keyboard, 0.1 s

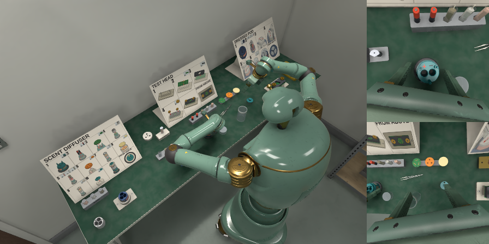R 329 1046 1053, -27 94 21, 63 0 77, 81. L 83 1206 848, -15 90 40, 94 0 35, 80. Base. Camera 2090, -4 79 61, 100 6 0

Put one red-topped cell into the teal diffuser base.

R> a19 f5 s6 q3 x27 L> r15
